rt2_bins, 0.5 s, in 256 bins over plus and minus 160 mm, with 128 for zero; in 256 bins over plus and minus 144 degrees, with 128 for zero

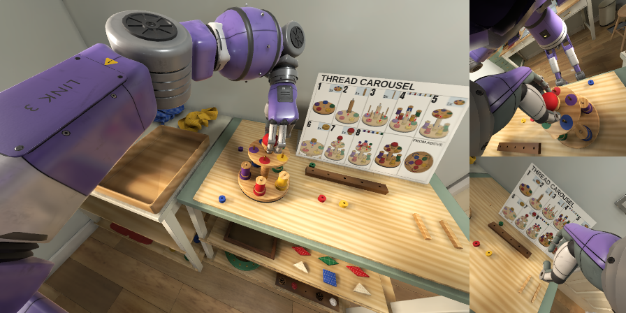R 534 -345 231, 0 0 -100, 99 17 0, 12, tips 17 28 106, 18 66 108, 6 43 74, -10 40 66. L 534 47 179, 0 0 -100, 95 32 0, 48, tips 21 -14 125, 23 -77 126, 5 -76 125, -10 -43 57. Base. Head 20 43. Camera 191 27 434, 69 24 -68, 33 -94 0

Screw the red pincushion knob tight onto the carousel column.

0 128 128 128 128 128 128 222 128 128 128 128 128 128 128 128 128 128 128 128 129 127 128 128 128 171 130 126 126 128 128 128 128 128 128 128 128 129 133 128 128 128 128 128
